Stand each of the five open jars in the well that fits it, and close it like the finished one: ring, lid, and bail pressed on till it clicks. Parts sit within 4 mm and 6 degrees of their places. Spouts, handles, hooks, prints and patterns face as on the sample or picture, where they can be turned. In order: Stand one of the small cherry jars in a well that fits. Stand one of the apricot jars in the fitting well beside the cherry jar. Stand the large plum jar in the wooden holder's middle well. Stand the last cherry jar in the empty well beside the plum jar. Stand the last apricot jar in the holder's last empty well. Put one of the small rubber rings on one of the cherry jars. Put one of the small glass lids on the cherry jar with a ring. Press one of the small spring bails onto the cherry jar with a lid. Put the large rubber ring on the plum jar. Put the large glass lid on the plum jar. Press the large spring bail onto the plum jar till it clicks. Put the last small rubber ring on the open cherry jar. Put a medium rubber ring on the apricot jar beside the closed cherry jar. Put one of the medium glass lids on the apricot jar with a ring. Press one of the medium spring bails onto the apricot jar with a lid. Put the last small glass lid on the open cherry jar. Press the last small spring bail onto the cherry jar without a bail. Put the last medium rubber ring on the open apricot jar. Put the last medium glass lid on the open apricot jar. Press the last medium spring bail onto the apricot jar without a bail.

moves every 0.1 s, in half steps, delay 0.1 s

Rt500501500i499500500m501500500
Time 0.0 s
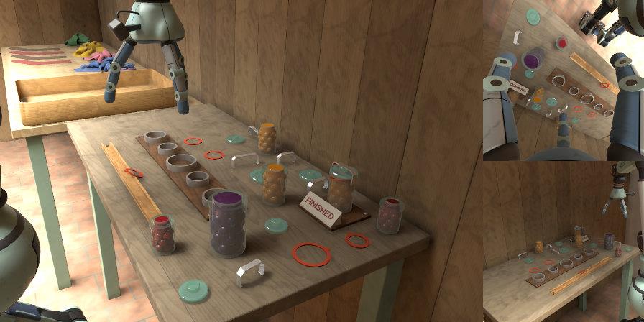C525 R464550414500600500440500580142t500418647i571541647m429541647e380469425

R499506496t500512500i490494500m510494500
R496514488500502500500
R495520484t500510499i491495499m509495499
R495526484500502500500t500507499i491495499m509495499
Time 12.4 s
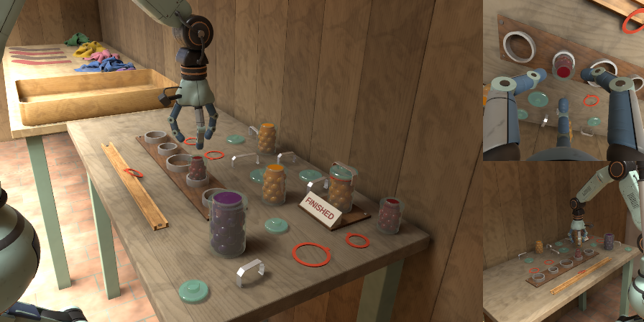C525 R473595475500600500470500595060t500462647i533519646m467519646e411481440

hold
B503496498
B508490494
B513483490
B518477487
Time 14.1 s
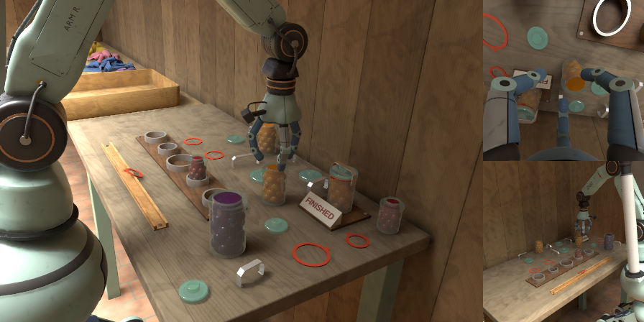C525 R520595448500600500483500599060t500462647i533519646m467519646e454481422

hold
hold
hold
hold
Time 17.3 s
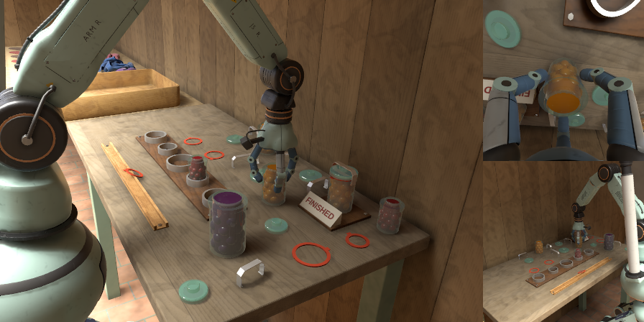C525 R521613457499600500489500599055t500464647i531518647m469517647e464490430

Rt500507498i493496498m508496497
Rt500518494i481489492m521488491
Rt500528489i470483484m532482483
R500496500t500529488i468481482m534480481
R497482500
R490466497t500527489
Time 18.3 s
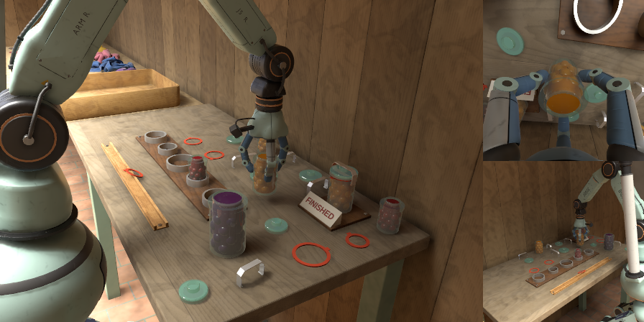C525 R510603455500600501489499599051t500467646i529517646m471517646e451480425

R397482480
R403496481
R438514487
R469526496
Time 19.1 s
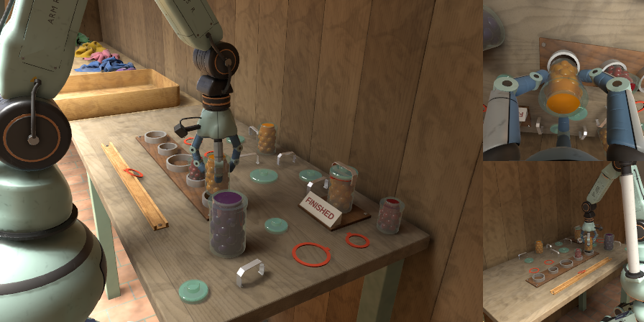C525 R487604451500600500489500599051t500467646i529517646m471517646e440474420

hold
R500504500
R500508500501500502500
R500512500
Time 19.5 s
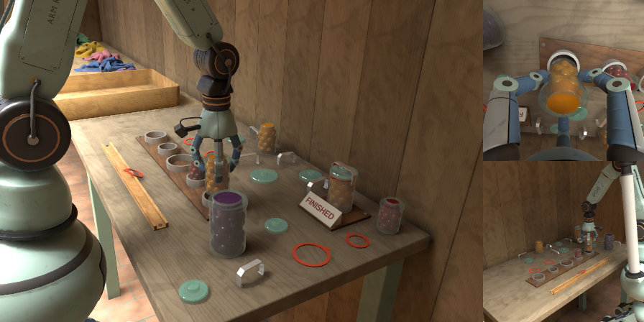C525 R487605451500600500489500599051t500467646i529517646m471517646e441475421

R500512500
R499514498
R499516498
R500518500
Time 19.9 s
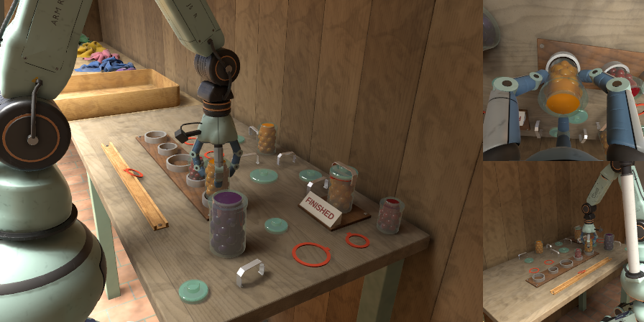C525 R487608451500600501489499599051t500466646i529517646m471517646e443476422

R501514502
R500508500
R500506500
hold
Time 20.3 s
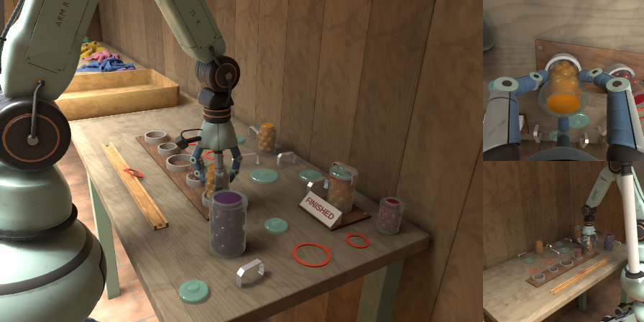C525 R487611451499600500489500599051t500466646i529517646m471517646e445477423

hold
Rt500514495i483490493m517488493
Rt500500499i499500500m501500500
R500500500t500498500i502501500m498501500
R500496500t500496500i503502500m497502500
R500486500t500492500i507504500m492505500
R500472500t500491500i508504500m492505500
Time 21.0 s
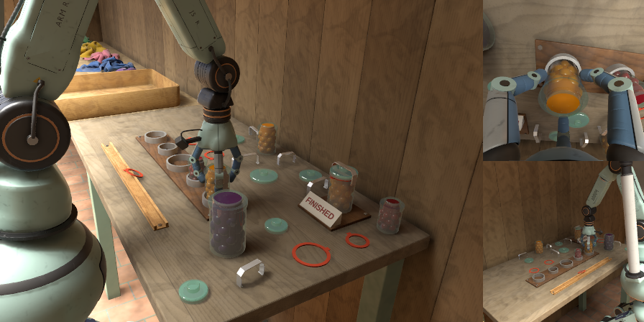C525 R487611451499600500489500599058t500463646i532518646m468518646e444476423

R499454498t500495500i505503500m495503500
R499440496t500496500i505503500m496502500
R505432474
R510430447t500495500i504503500m496502500
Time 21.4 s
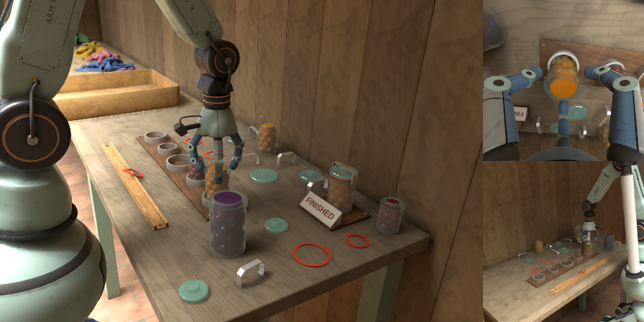C525 R487600450500600501489499599074t500455646i539522646m461522646e435472417

R514446422498502501500
R517466402t500495500i504502500m495503500
R519480396497502500500
R521486394499504498500t500495500i505502500m495503500
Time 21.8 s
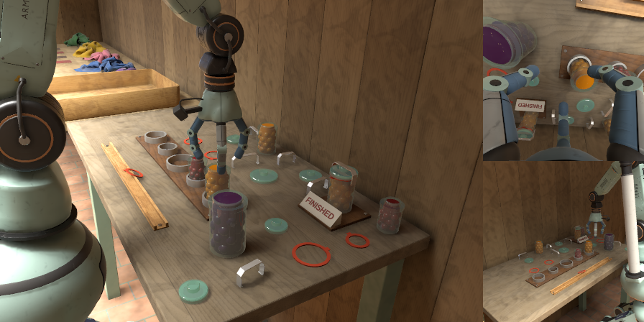C525 R489590435499600501490499599082t500451646i542525646m458524646e428470412

R517496397
R516508405
R512522436
R507532470
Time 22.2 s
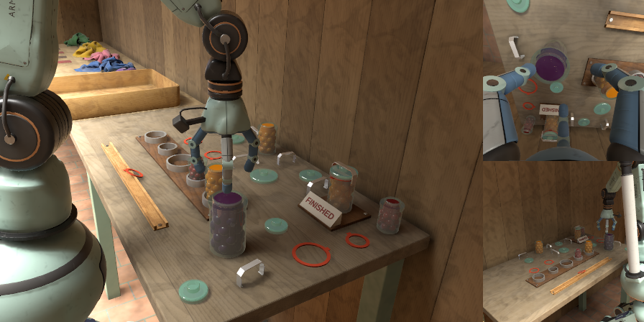C525 R493589414500600501491499600091t500446646i546526646m454527647e427470411

R503522490
R500508497
hold
hold
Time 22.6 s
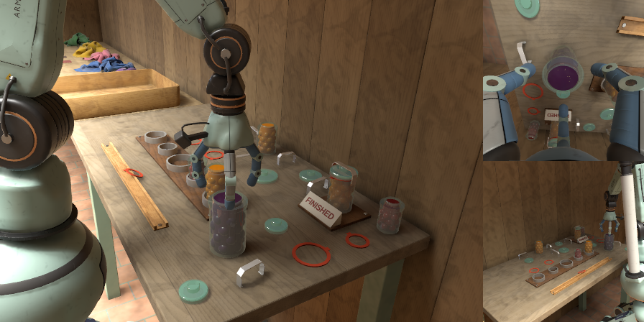C525 R494593409500600501491499600092t500446646i546527646m453527646e430470411

R501514502498502501500
R501526502
R501538502
R500548500t500506500i495497500m504497500
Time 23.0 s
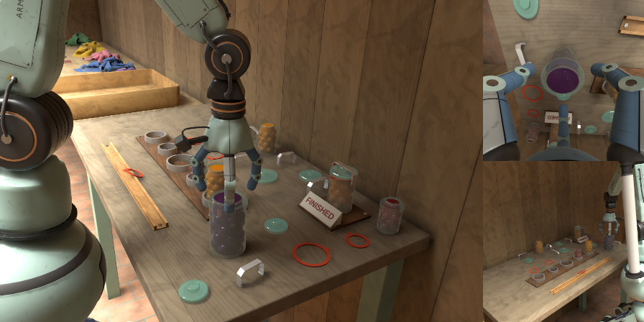C525 R494597410500600500492500600092t500446646i546527646m453527646e435471411

R500548500
R500540500m504497500
R500530500t500507500i491495500m509495500
R499518498t500501500i499499500m501500500
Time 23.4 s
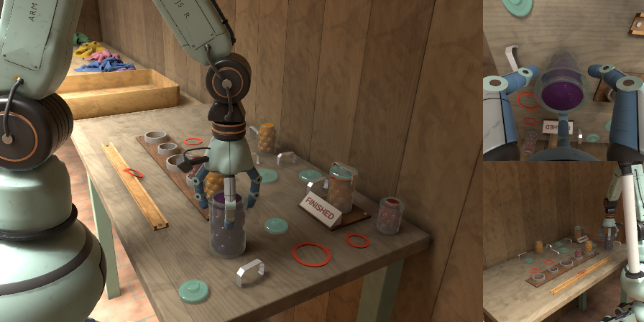C525 R494605410499600500492500600082t500451646i542524646m457525646e441474411

R500508500i501501500
Rm498502500
R500500500
hold
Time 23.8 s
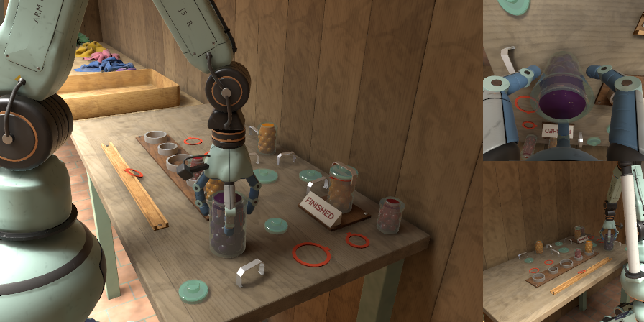C525 R494608410500600500492500600079t500453646i541524646m459524647e444474412

Rt500505500i496498500m504497500
hold
R499502498m504497500
Rt500500501i496498500m504498500
Ri496498500m504498500
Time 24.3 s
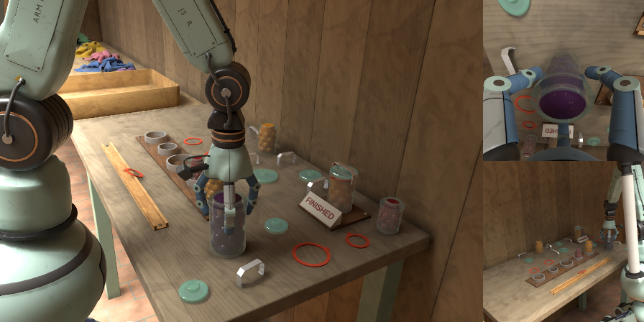C525 R494608409500600500492500600072t500456646i538522646m462522647e444474412

Rt500499500i496498500m501500500
Rt500501500i500499500m501500500
Rt500512498i487492497m514492497
Rt500523494i474485491m527485490
R500498500t500529490i466480484m535480484
R500482500
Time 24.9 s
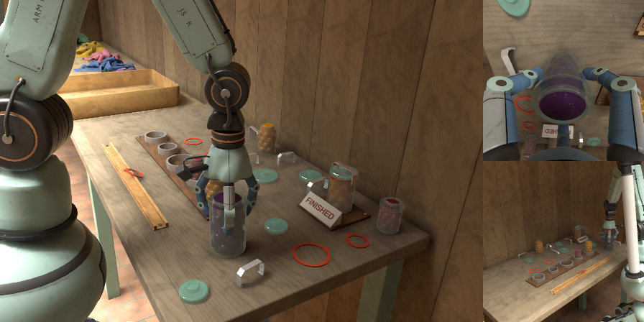C525 R494608409500600500492500600066t500459646i534520646m464520646e444474412

R498462501t500527491
R496432508
R492404516
R485396534
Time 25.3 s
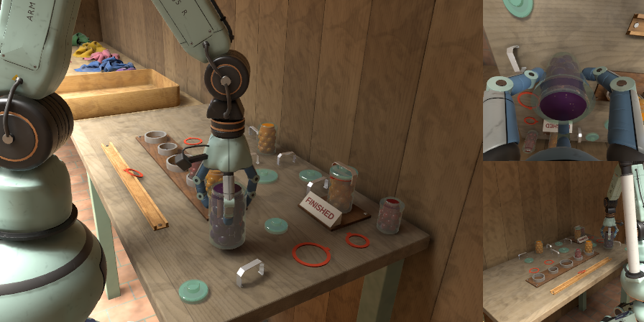C525 R494601410500600500492500600065t500459646i534520646m465521646e437472411

R480404553
R473424573
R466442588
R461462597i466482484
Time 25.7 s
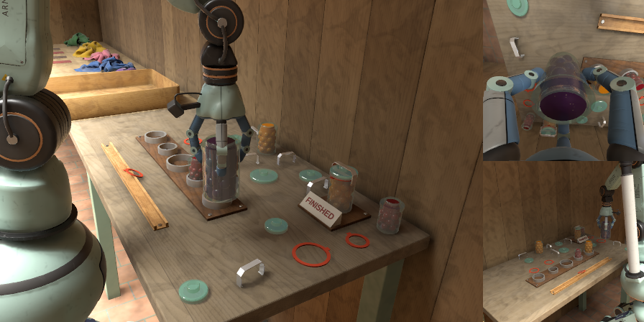C525 R490581421500600499492501600065t500459646i534520646m465521646e419469410

R461480602
R461494605503500500500
R459500606
R459502606
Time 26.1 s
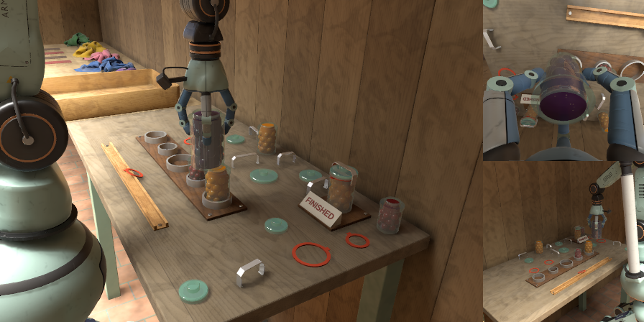C525 R481577442500600499492501600065t500459646i534520646m465521646e417468406

R459504606
R459506606
R459506606
R458510604
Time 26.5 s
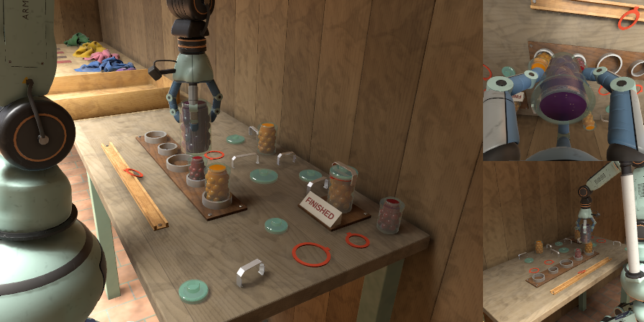C525 R473578465500600499492501600065t500459646i534520646m465521646e424469410

R458516604
R462526599
R464540595
R469560581
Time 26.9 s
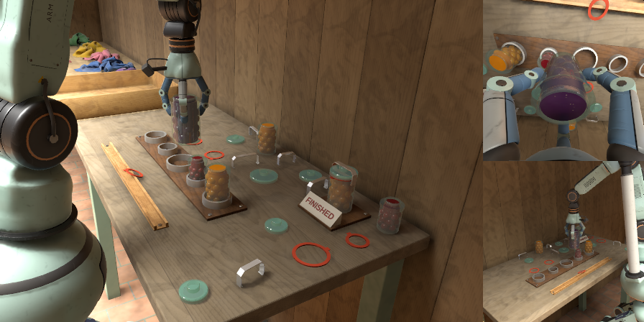C525 R463583489500600499492501600065t500459646i534520646m465521646e433473426

R477574560
R487568532
R494548512
R498522501
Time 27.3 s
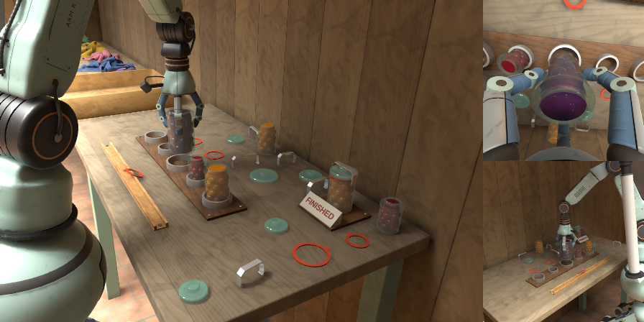C525 R459598500500600499492501600065t500459646i534520646m465521646e437479438

R500506500
hold
hold
R499500498502498499500
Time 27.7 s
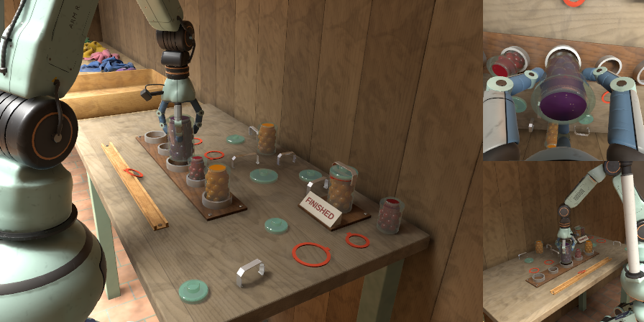C525 R459600500500600500492500600065t500459646i534520646m465521646e437479439

R499504496
R500506497
R500510500
R500512500
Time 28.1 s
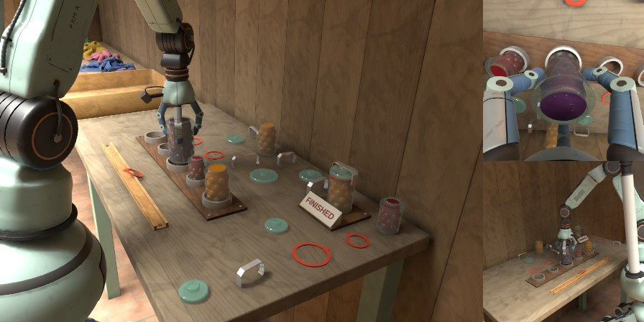C525 R459601499500600500491500600065t500459646i534520646m465521646e437479439

R500514500
R500516500i465483485
R500514500
R500508500
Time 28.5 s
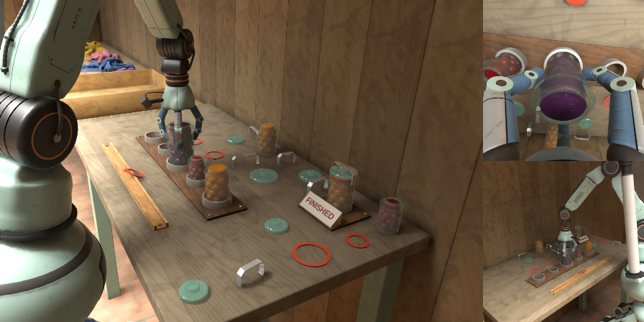C525 R459605499500600500491500600065t500459646i534520646m465521646e438481441

R500502500
R500500500
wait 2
R500502500t500514497i482490495m519490495
R500500500t500499500i499500500m501500500
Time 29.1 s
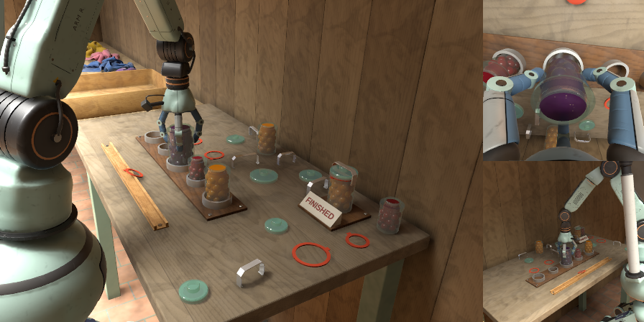C525 R459606499500600500491500600066t500459646i534520646m464521646e439481442

R500498500t500498500i502501500m498501500
R500496500t500496500i503502500m497502500
R500486500t500491500i509505500m493504500
R500472500t500491500i509505500m493504500
R500454500t500495500i506503500m495503500
